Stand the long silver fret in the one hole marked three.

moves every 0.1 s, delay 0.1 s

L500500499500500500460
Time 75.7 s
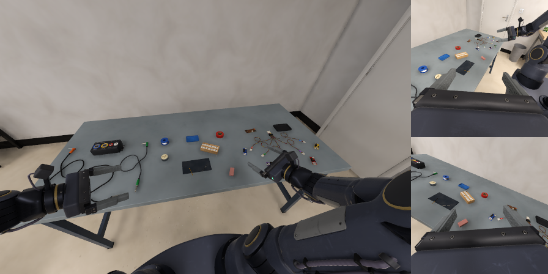C543 R555616349456534583578469554110e556533260 L431598308578536552556497417110e421535223

L500504503498500501460
R500499499 L501510508494499502460
L502518515490498504500
L503527521487497507500
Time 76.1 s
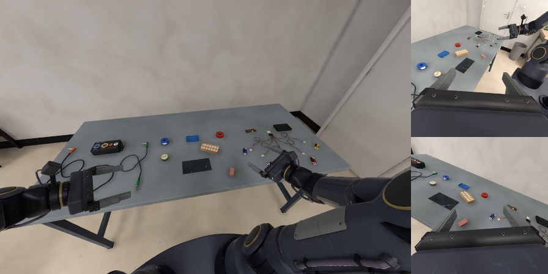C543 R555616349456534583578469554110e556533260 L431601311576540550557494418103e420535224

L504534525485496509460
L505538527485495510460
L508540529486495511463
L510541530488495513500
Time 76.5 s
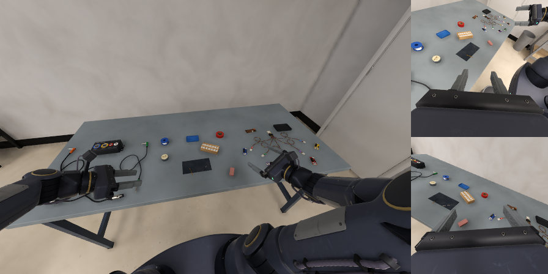C543 R555616348456534583578469554110e556533259 L433616322568560543563484424045e413536233

L514541531492494513500
L517540532495494512500
L521536531498495511500
L525533531500495510500
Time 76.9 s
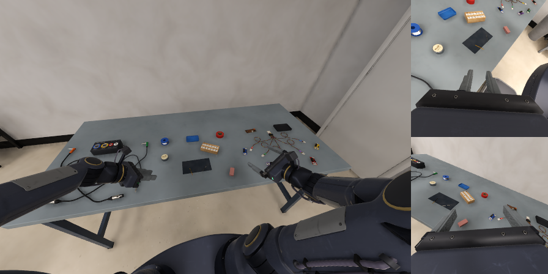C543 R555616348456534583578469554110e556533259 L440634335553575540571488430030e406539249

L529530530503494507500
L533527529506494505500
L536524527508495503500
L540521525509495501500
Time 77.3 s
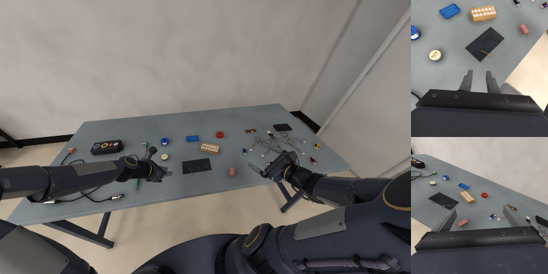C543 R555616348456534583578469554110e556533259 L455648350542577549577499436030e407546273

L543520522509495499500
L545516519510496496500
L549514516511496493500e488545546
L550512513511495491500e493550546
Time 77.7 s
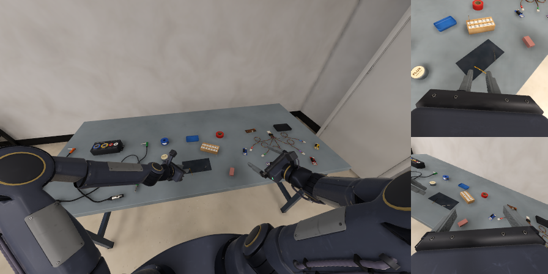C543 R555616348456534583578469554110e556533259 L474656358541567561581504441030e404560292

L545508508510496491500
L532505505507497492500
L520502502505498494500
L512501500
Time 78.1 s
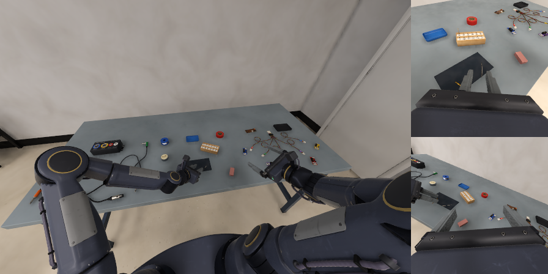C543 R555616348456534583578469554110e556533259 L488658361545557569584501445030e404574303

L506500499
L502500499501500499500
hold
hold
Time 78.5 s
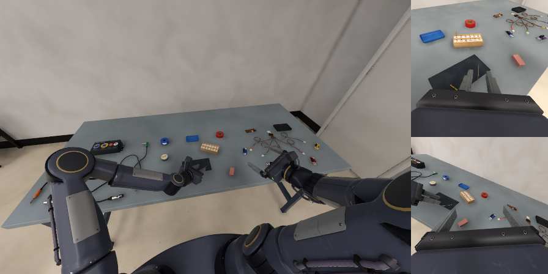C543 R555616348456534583578469554110e556533259 L490659361546554571584500446030e404578306

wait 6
L500499498
hold
hold
L500500500500500500497
L502503504
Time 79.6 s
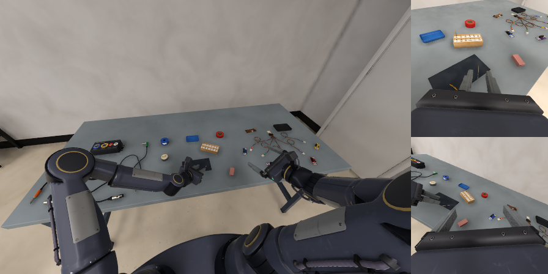C543 R555616348456534583578469554110e556533259 L490659361546554571584500446030e404578306

L505508509
L508515512
L508519514500499500497
L506517510
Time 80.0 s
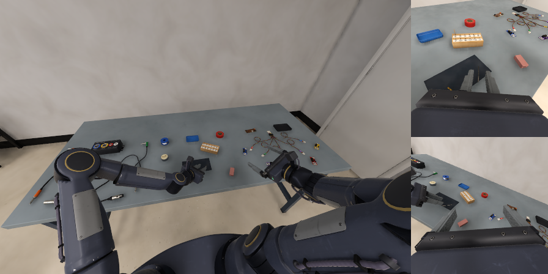C543 R555616348456534583578469554110e556533259 L492662365546554570584500445027e406582309

L503512504500500500497
L501507500
L499504500500500500497
hold
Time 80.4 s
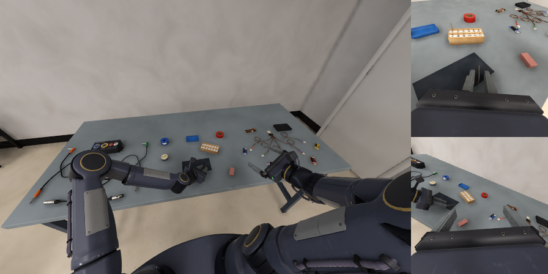C543 R555616348456534583578469554110e556533259 L494668368546555570584500446021e408588312

L499500499500500500497
hold
L500500499500500500497
hold
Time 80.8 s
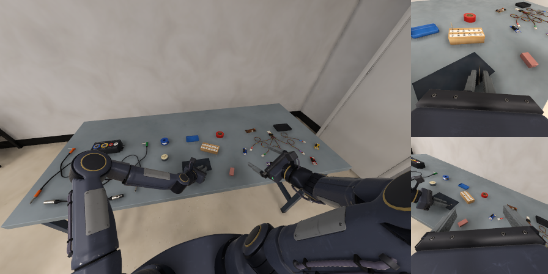C543 R555616348456534583578469554110e556533259 L494669368545554571584500446015e407588312

L501500498500500500497
hold
L501500498500500500497
hold
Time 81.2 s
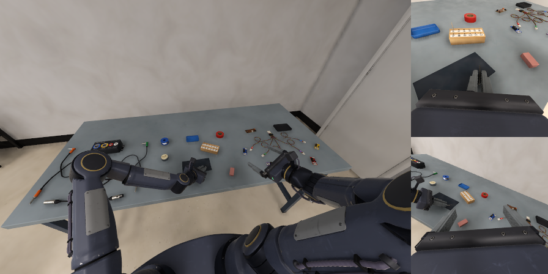C543 R555616348456534583578469554110e556533259 L494669368545554571584500446007e408589312

hold
hold
hold
L500497499
L500492499
